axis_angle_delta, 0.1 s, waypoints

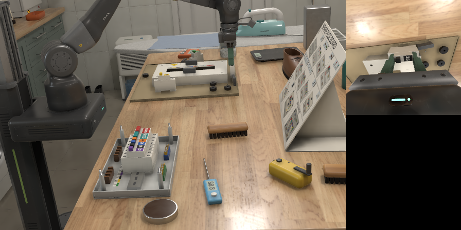R 676 228 943, 0 0 -100, -2 -100 0, 44. Base. Camera 652 -1546 1460, -12 92 -38, 99 9 -10

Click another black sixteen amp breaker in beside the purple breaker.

position: 0.0 0.0 4.6; rotation: -0.16 0.18 0.97 0.4; gripper: 3.4
base: 0.1 0.1 0.0
